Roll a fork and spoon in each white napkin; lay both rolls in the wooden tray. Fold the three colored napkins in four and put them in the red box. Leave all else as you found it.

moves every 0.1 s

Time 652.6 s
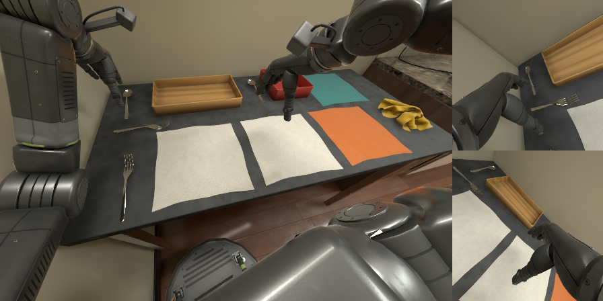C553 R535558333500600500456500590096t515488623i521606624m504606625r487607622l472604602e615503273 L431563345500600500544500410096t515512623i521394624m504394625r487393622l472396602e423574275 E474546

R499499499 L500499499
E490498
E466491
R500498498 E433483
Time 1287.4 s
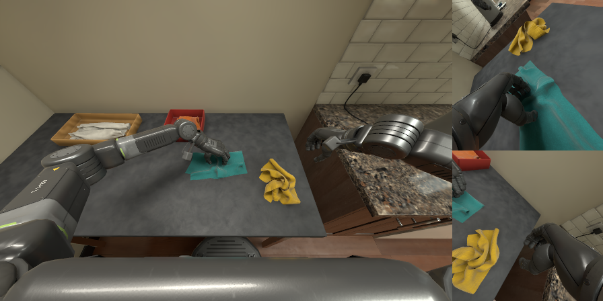C553 R577606326500600500486500599032t515524624i521570626m504570626r487571622l473573609e638554248 L491645342501600500400501500046t515484624i521423625m504423625r487422622l473420609e406584299 E500553

L499504499
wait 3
Lm500499501
hold
hold
Lt500495500i500505500m500505500r500506500l500505500
hold
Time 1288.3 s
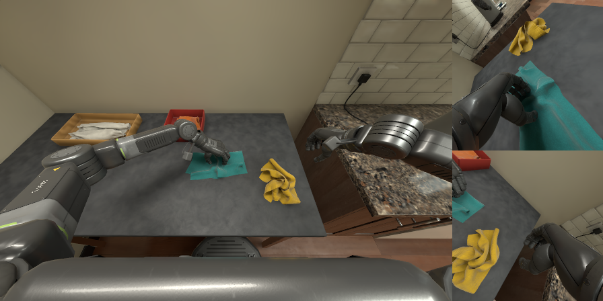C553 R577606326500600500486500599032t515524624i521570626m504570626r487571622l473573609e638554248 L491645342501600500400501500046t515484624i521423625m504423625r487422622l473420609e406584299 E500553

Li500505500m500505500r500506500l500505500
Lt500496500i500505500m500505500r500506500l500505500
Lt500496500i500505500m500505500r500506500l500505500
Lt501496500i500505500m500505500r500506500l500505500
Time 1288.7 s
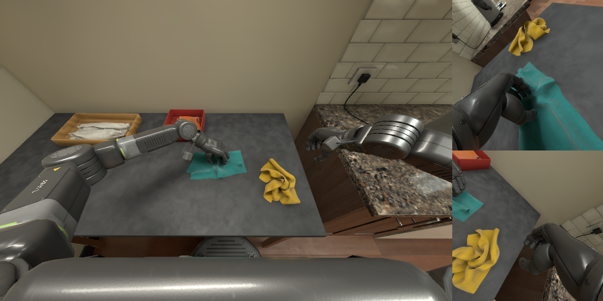C553 R577606326500600500486500599032t515524624i521570626m504570626r487571622l473573609e638554248 L491645342501600500400501500036t514481624i521429625m504430625r487431622l473428609e406584299 E500553

Lt501495500i500505500m500505500r500506500l500505500
Lt501495500i500505500m500505500r500506500l500505500
L498503499t500495500i500505500m500505500r500506500l500505500
Lt500495500i500505500m500505500r500506500l500505500
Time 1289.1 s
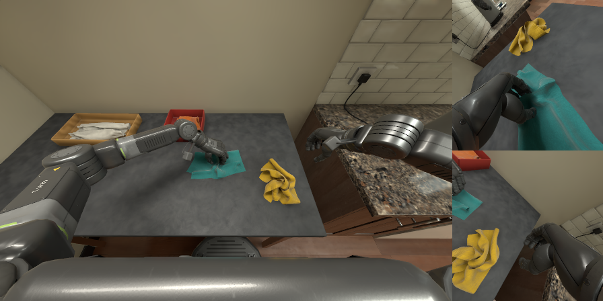C553 R577606326500600500486500599032t515524624i521570626m504570626r487571622l473573609e638554248 L491645342501600500400501500027t515477624i521434625m504436625r487439622l472434609e406584299 E500553

Lt500494500i500505500m500505500r501506499l500505500
L498504500t501494500i500505500m500505500r501507499l500505500
Lt501494500i500505500m500505500r500506500l500505500
Lt500493500i500505500m500505500r500505500l500505500
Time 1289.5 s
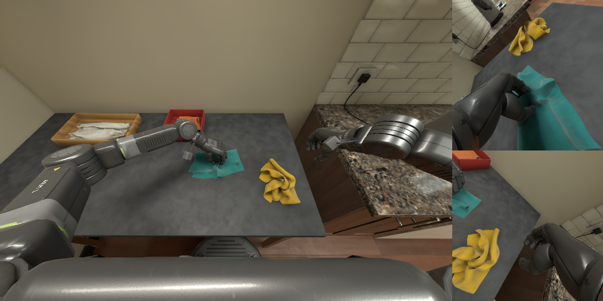C553 R577606326500600500486500599032t515524624i521570626m504570626r487571622l473573609e638554248 L491645342501600500400501500015t515472625i521441626m504443625r488448622l472441609e406584299 E500553

Lt500493500i500506500m500505500r500505500l500505500
L498504499t500492500i500506500m500505500l500505500
Lt500497499i500507500m500505500l500505500
L498504499i500507499m500505500l501505500
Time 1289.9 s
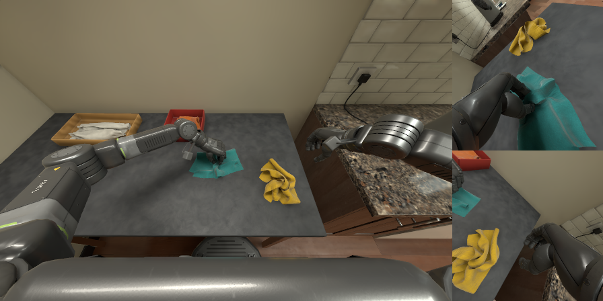C553 R577606326500600500486500599032t515524624i521570626m504570626r487571622l473573609e638554248 L491645342501600500400501500006t514468626i521446626m504448626r488452622l472447609e406584299 E500553

L498503499t501496499m500503500
L497503499t502481495i499507497m500502498
Lt504468488i499512494m500505496
L498504499t505461482i498517491m501508495
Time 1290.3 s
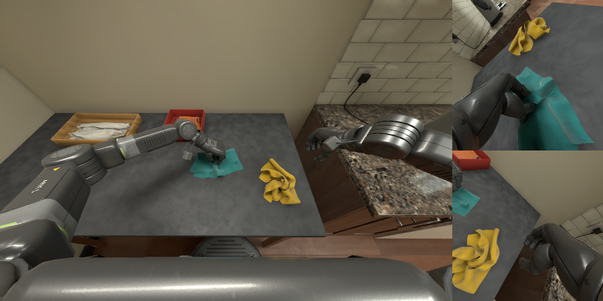C553 R577606326500600500486500599032t515524624i521570626m504570626r487571622l473573609e638554248 L491645342500600500400500500000t514464625i521450625m504450625r488453622l473451609e406584299 E500553

hold
Lt505464482
hold
Lm499510495
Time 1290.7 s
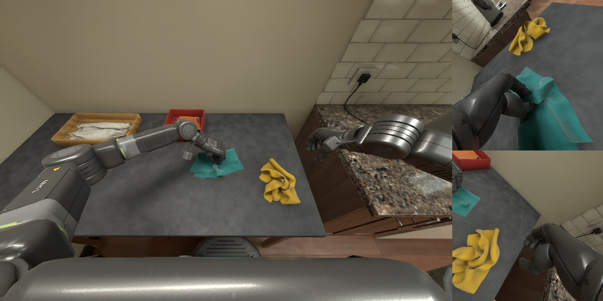C553 R577606326500600500486500599032t515524624i521570626m504570626r487571622l473573609e638554248 L491645342501600500400501500000t515463624i522450625m506449625r488453622l473451609e406584299 E500553

hold
hold
Lt505464482
Li497519491
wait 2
Lm501510495
hold
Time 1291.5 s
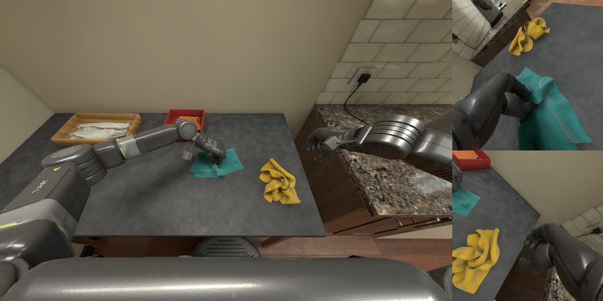C553 R577606326500600500486500599032t515524624i521570626m504570626r487571622l473573609e638554248 L491645342501600500400501500000t514463624i522450625m503450625r488453622l473451609e406584299 E500553

hold
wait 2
L499497500m503510495
L499493499
L499488499
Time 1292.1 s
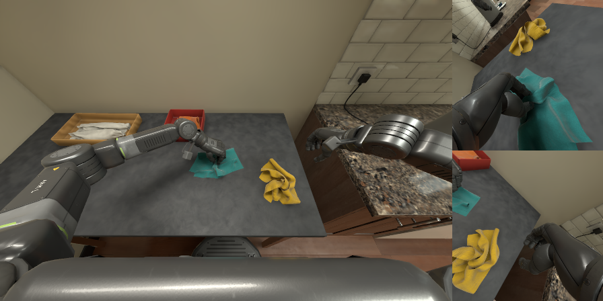C553 R577606326500600500486500599032t515524624i521570626m504570626r487571622l473573609e638554248 L491644342500600499400500500000t514462624i522449626m505449625r488453622l473451609e406584299 E500553

L499485499
L499481499
L499480498
L498480499
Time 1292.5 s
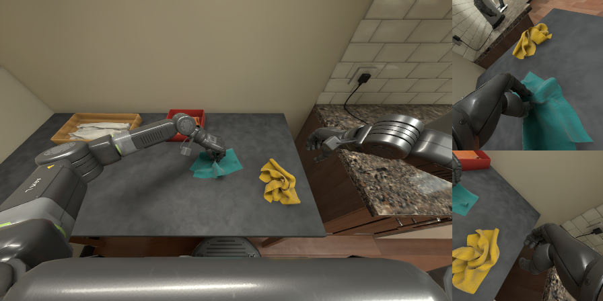C553 R577606326500600500486500599032t515524624i521570626m504570626r487571622l473573609e638554248 L491638342500600500400500500000t514462624i522449626m506449626r488453622l473451609e405581300 E500553

L498481499
L498483499
L499486499
L499492499
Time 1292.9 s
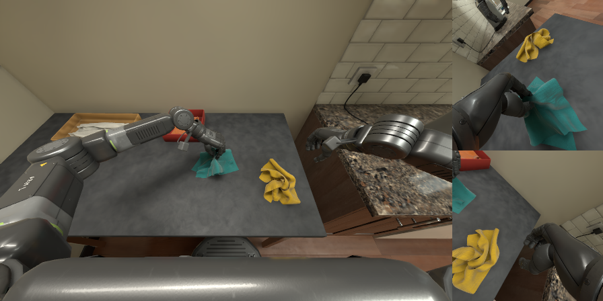C553 R577606326500600500486500599032t515524624i521570626m504570626r487571622l473573609e638554248 L491632342500600500400500500000t514462624i522449626m506449626r488453622l473451609e404578300 E500553

hold
L499499499
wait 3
L499492499
L498485499
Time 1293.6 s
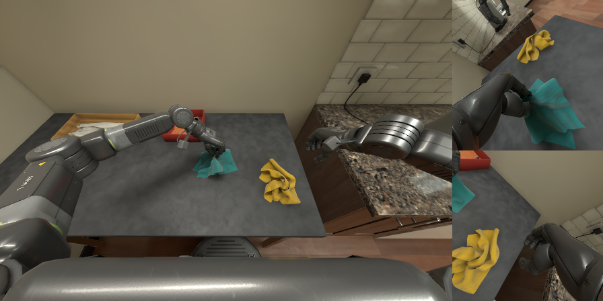C553 R577606326500600500486500599032t515524624i521570626m504570626r487571622l473573609e638554248 L491629341500600499400500500000t514462624i522449626m506449626r488453622l473451609e403578300 E500553

L498481499
L497481499
L497480499e496488502
L496480498
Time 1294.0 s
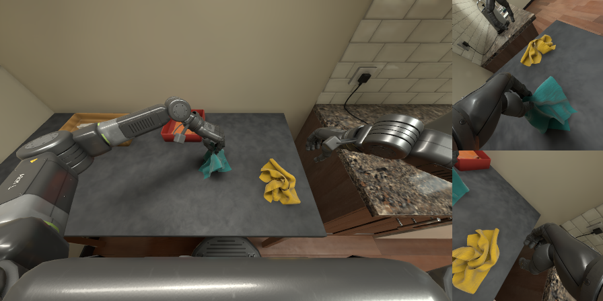C553 R577606326500600500486500599032t515524624i521570626m504570626r487571622l473573609e638553248 L490622341500600500400500500000t514462624i522449626m506449626r488453622l473451609e402574301 E500553

L495480497500497500500
L493480497500494500500
L490477496500491499500
L486477495500488499500
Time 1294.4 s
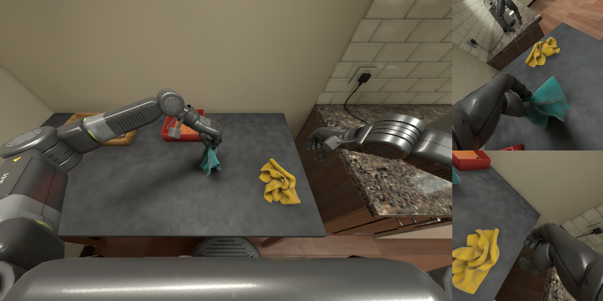C553 R577606326500600500486500599032t515524624i521570626m504570626r487571622l473573609e638554248 L487614340501600500400501491000t514461624i522449626m506449626r488453622l473451609e399570299 E500553

L483478494500486499500
L481483494500484499500
L481489493500483499500
L482495494501483499500
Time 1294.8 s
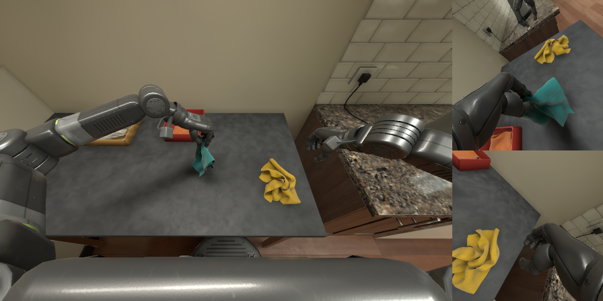C553 R577606326500600500486500599032t515524624i521570626m504570626r487571622l473573609e639554248 L481608338502600500405502469000t514461624i522449626m506449626r488453622l473451609e391566294 E500553

L482498494501482499500
L482500494501481499500
L482500493501481499500
L481500493501481500500e485494483
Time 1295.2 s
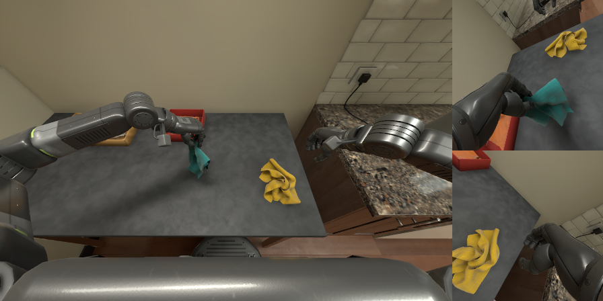C553 R577606326500600500486500599032t515524624i521570626m504570626r487571622l473573609e639554248 L475608336503600502414504449000t514461624i522449626m506449626r488453622l473451609e384566287 E500553

L481499494500480500500
L481499494500480499500
L482500494501481499500
L482500494501481500500
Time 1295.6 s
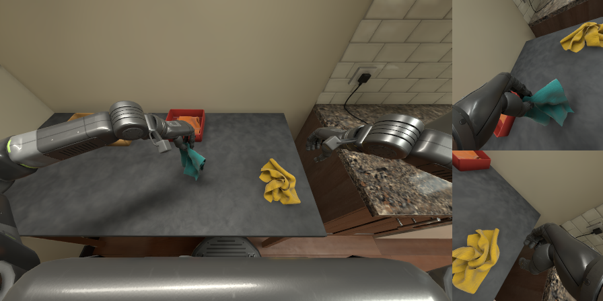C553 R577606326500600500486500599032t515524624i521570626m504570626r487571622l473573609e639554248 L467608334503600504430505428000t514461624i522449626m506449626r488453622l473451609e378564280 E500553

L482499495501481500500
L483499495501482499500
L483499495501483499500
L484500495500483500500
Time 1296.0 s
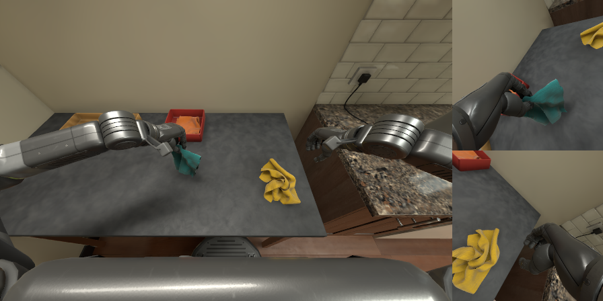C553 R577606326500600500486500599032t515524624i521570626m504570626r487571622l473573609e639554248 L460608332502600506453507412000t514461624i522449626m506449626r488453622l473451609e375564275 E500553

L485500496500484500500
L486500496500485500500
L486499496501485500500
L487499496501486500500
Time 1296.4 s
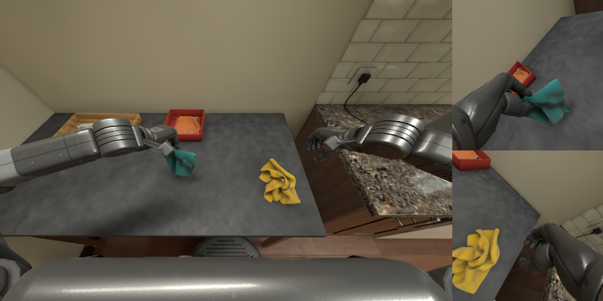C553 R577606326500600500486500599032t515524624i521570626m504570626r487571622l473573609e639554248 L454608330501600507472507404000t515461624i522449626m506449626r488453622l473451609e374565272 E500553

L488500496500487499500
L488500497500488499500
L489499497500488500500
L489499497501488500500
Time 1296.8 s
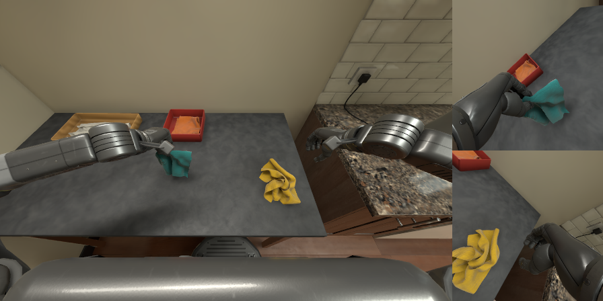C553 R577606326500600500486500599032t515524624i521570626m504570626r487571622l473573609e639554248 L450608329501600508489508401000t515461624i522449626m506449626r488453622l473451609e373565270 E500553

L490500498501489500500
L490500498500490500500
L494500498500494500500
L497499499500497500500
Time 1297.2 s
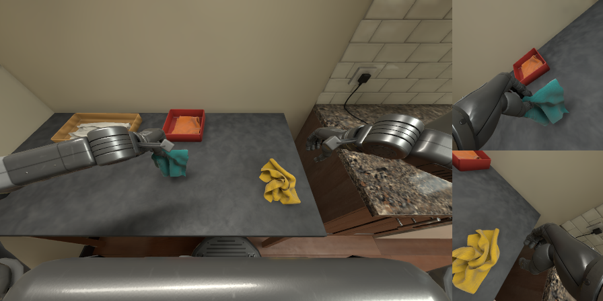C553 R577606326500600500486500599032t515524624i521570626m504570626r487571622l473573609e639554248 L447608328500600509500509400000t515461624i522449626m506449626r488453622l473451609e373565270 E500553

hold
hold
hold
L500500500
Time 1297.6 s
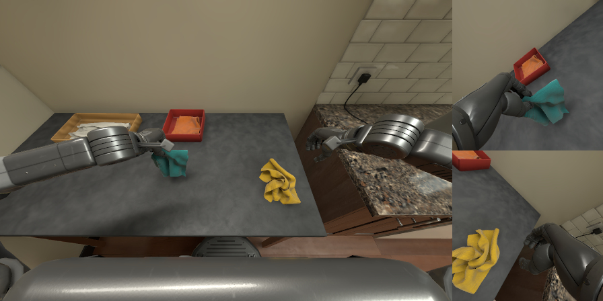C553 R577606326500600500486500599032t515524624i521570626m504570626r487571622l473573609e639554248 L447608328500600509501509400000t515461624i522449626m506449626r488453622l473451609e373565270 E500553

hold
hold
hold
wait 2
L500500500
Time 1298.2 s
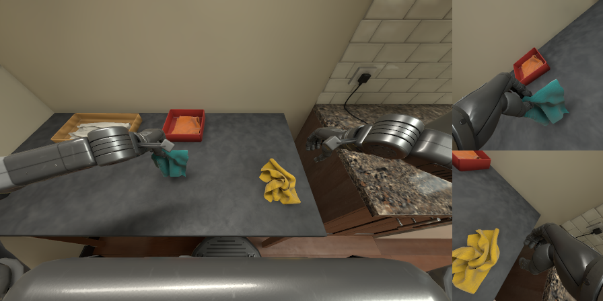C553 R577606326500600500486500599032t515524624i521570626m504570626r487571622l473573609e639554248 L447608328500600509500509400000t515461624i522449626m506449626r488453622l473451609e373565270 E500553

L500504500
L500509501499500500500e500499501
L499512502
L499511503499500500500
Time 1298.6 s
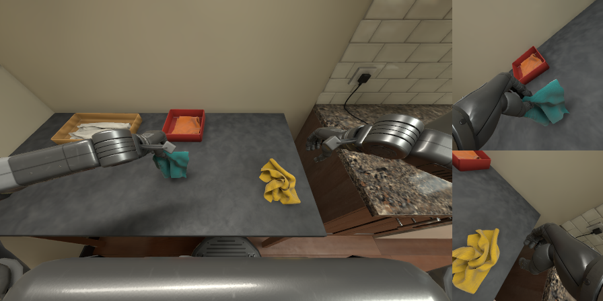C553 R577606326500600500486500599032t515524624i521570626m504570626r487571622l473573609e639554248 L447611329500600508500508400000t515461624i522449626m506449626r488453622l473451609e373565270 E500553

L500513502
L500513503499500500500
L500513504499500500500
L500514505498500500500
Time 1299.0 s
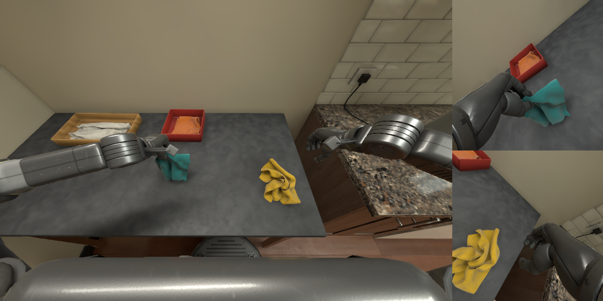C553 R577606326500600500486500599032t515524624i521570626m504570626r487571622l473573609e639554248 L447616330500600506500506400000t515461624i522449626m506449626r488453622l473451609e374567271 E500553

L499514506
L499514507498500500500
L499515509
L500515512498500500500
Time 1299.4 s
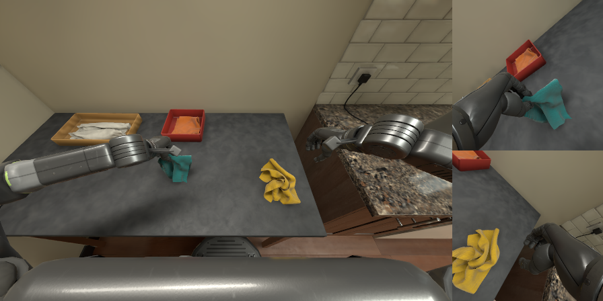C553 R577606326500600500486500599032t515524624i521570626m504570626r487571622l473573609e639554248 L447622332500600504500504400000t515461624i522449626m506449626r488453622l473451609e375570272 E500553

L500515514
L500515515498500500500
L499515516498500500500
L500514516498500500500
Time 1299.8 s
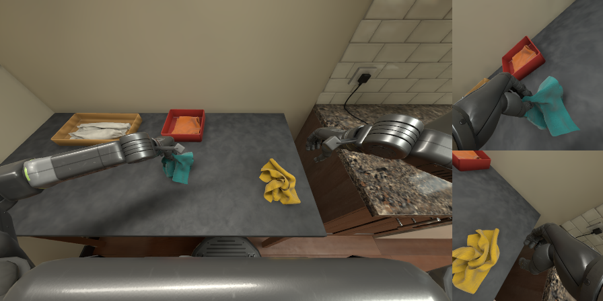C553 R577606326500600500486500599032t515524624i521570626m504570626r487571622l473573609e639554248 L447628338500600501500501400000t515461624i522449626m506449626r488453622l473451609e377573275 E500553

L500514516
L500513516
L499513516
L499512515
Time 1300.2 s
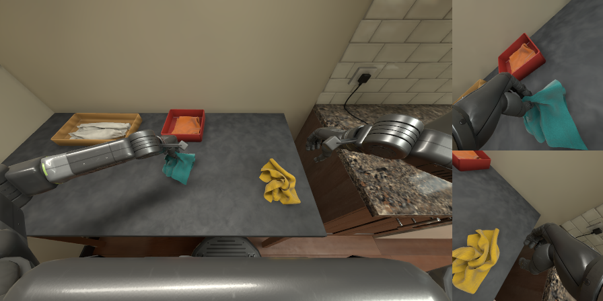C553 R577606326500600500486500599032t515524624i521570626m504570626r487571622l473573609e639554248 L447634344500600500500500400000t515461624i522449626m506449626r488453622l473451609e380575278 E500553

L500511514
L500510514
L500509514e505501507
L499507513
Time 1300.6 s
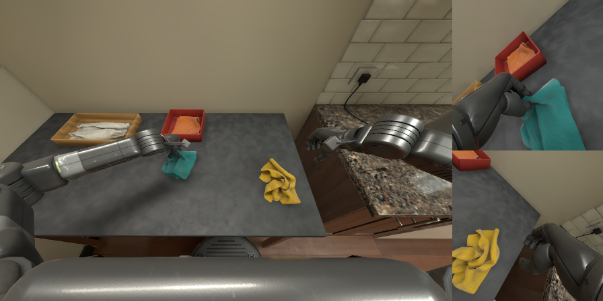C553 R577606326500600500486500599032t515524624i521570626m504570626r487571622l473573609e639554248 L447639350500600500500500400000t515461624i522449626m506449626r488453622l473451609e383577280 E500553

L500505513
L499504513
L499503513
L500503512
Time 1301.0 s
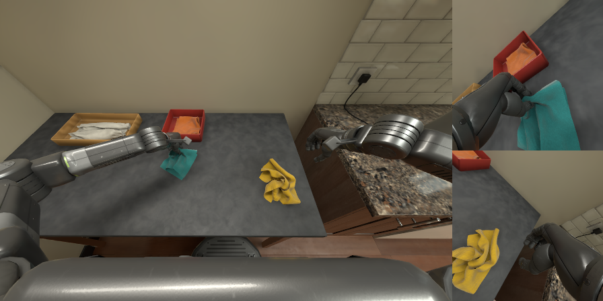C553 R577606326500600500486500599032t515524624i521570626m504570626r487571622l473573609e639554248 L447641355500600500500500400000t515461624i522449626m506449626r488453622l473451609e385578283 E500553

L500503511
L500502511
hold
hold
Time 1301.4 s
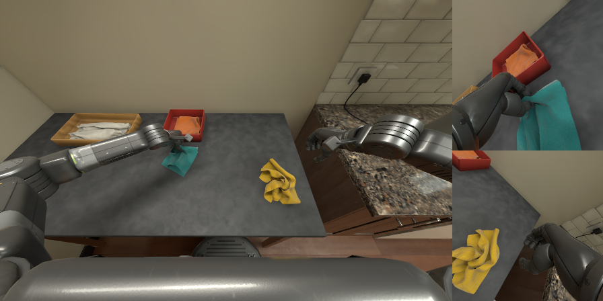C553 R577606326500600500486500599032t515524624i521570626m504570626r487571622l473573609e639554248 L447642359500600500500500400000t515461624i522449626m506449626r488453622l473451609e387579285 E500553

L499500500
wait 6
L500495500500498500500
L500490500500496500500
L500486501500495499500
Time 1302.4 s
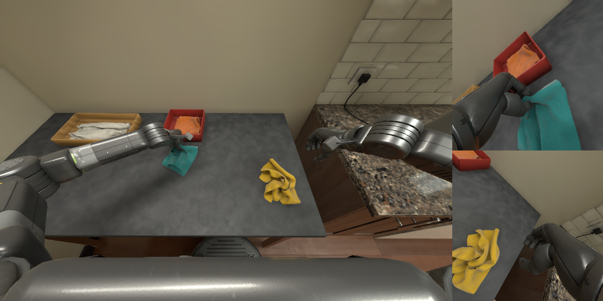C553 R577606326500600500486500599032t515524624i521570626m504570626r487571622l473573609e639554248 L447640360500600500503500400000t515461624i522449626m506449626r488453622l473451609e387578285 E500553

L499487501500495500500
L499486502500495500500
L500486503500495500500
L500485504500495500500
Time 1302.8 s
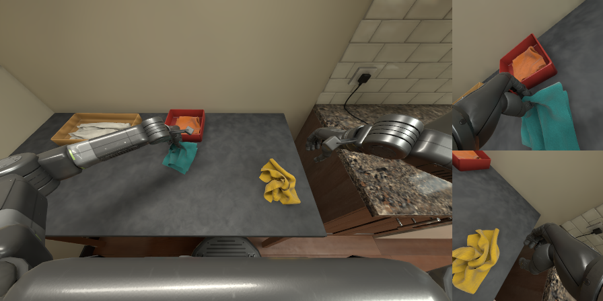C553 R577606326500600500486500599032t515524624i521570626m504570626r487571622l473573609e639554248 L447636360500600500509500400000t515461624i522449626m506449626r488453622l473451609e387577286 E500553

L499486505500494500500
L499485507500494500500
L498484509500493500500
L498484511500493500500
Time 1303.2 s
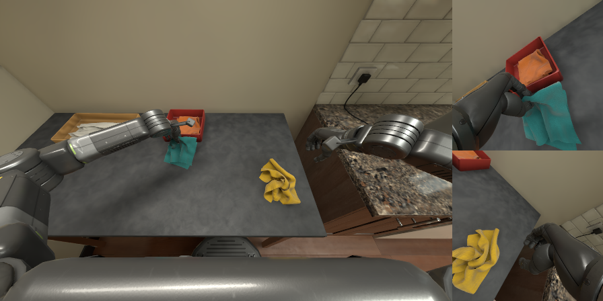C553 R577606326500600500486500599032t515524624i521570626m504570626r487571622l473573609e639554248 L447630363500600500518500402000t515461624i522449626m506449626r488453622l473451609e389576289 E500553

L498486513500493500500e508493511
L498490514500493500500
L497492516501493500500
L498496518501494501500
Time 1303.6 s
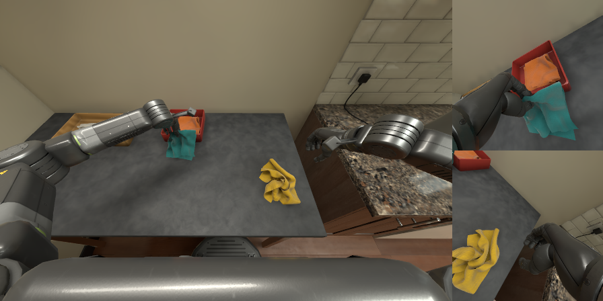C553 R577606326500600500486500599032t515524624i521570626m504570626r487571622l473573609e639554248 L446626368500600500526500403000t515461624i522449626m506449626r488453622l473451609e392574293 E500553

L498496520502495501500
L498497521502495501500
L497497522502495500500
L497498522502496500500
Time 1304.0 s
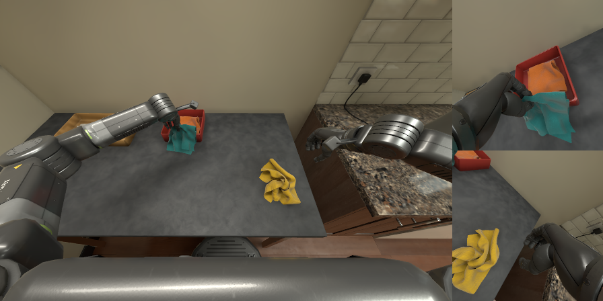C553 R577606326500600500486500599032t515524624i521570626m504570626r487571622l473573609e639554248 L445625377499600502534502406000t515461624i522449626m506449626r488453622l473451609e397574297 E500553

L497499522502497501500
L497501521503498501500
L497501521503499501500
L496502521503499501500e511498508
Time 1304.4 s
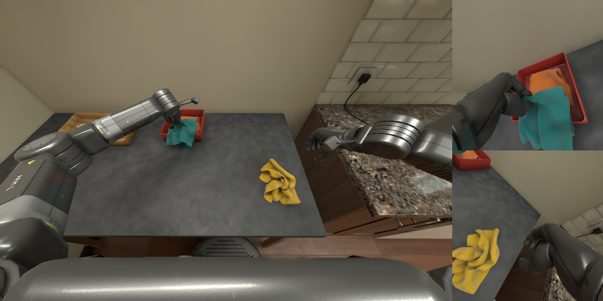C553 R577606326500600500486500599032t515524624i521570626m504570626r487571622l473573609e638554248 L444625386498600505537505407000t515461624i522449626m506449626r488453622l473451609e402575300 E500553

L497503520503499501500
L498504519
L498505518502499501500
L498505517503500501500
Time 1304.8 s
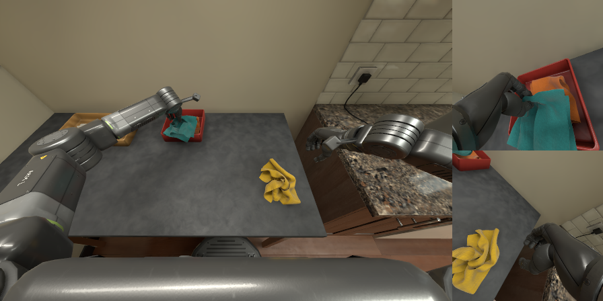C553 R577606326500600500486500599032t515524624i521570626m504570626r487571622l473573609e638554248 L443626393497600507537507408000t515461624i522449626m506449626r488453622l473451609e407574303 E500553

L497506516504500501500
L498507515503500501500
L498507513503500501500
L499508511503500501500
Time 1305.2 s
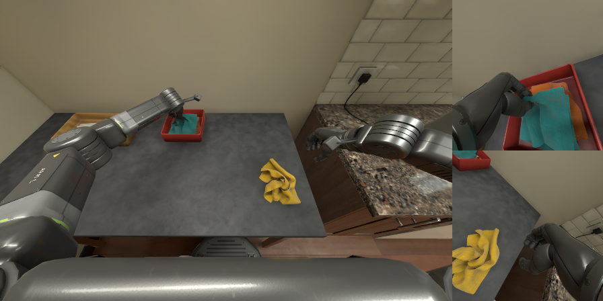C553 R577606326500600500486500599032t515524624i521570626m504570626r487571622l473573609e638554248 L443629400495599511537511408000t515461624i522449626m506449626r488453622l473451609e412576305 E500553

L498509510503500501500
L499509509504500501500
L498509507
L499510506503500501500
